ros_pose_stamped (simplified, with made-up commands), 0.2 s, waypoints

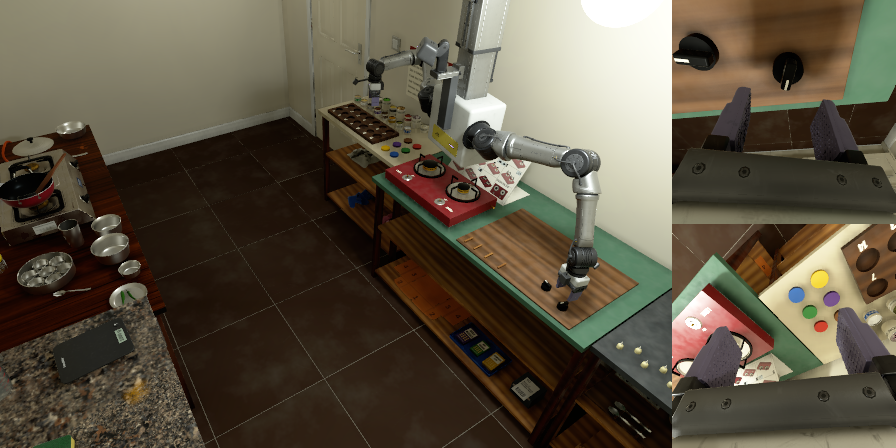R 199 -529 1138, 0 0 -100, -29 -96 0, 94. L -11 771 880, 0 0 -100, 11 99 0, 60. Base. Camera 1207 1562 2165, -27 -73 -63, -93 36 -1
right_pose: {position: {x: 0.1991, y: -0.5295, z: 1.1378}, orientation: {x: -0.989, y: 0.147, z: -0.001, w: 0.001}}
right_gripper: {position: 0.0940}
left_pose: {position: {x: -0.0113, y: 0.7707, z: 0.8802}, orientation: {x: 0.055, y: 0.998, z: 0.002, w: 0.000}}
left_gripper: {position: 0.0600}
base: {forward: 0.0000, left: 0.0000, turn_left: 0.000}

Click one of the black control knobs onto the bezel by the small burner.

right_pose: {position: {x: 0.1992, y: -0.5296, z: 1.1379}, orientation: {x: -0.989, y: 0.147, z: -0.001, w: 0.001}}
left_pose: {position: {x: -0.0146, y: 0.7749, z: 0.8510}, orientation: {x: 0.065, y: 0.998, z: 0.002, w: 0.000}}
left_gripper: {position: 0.0260}
base: {forward: 0.0001, left: -0.0003, turn_left: 0.000}
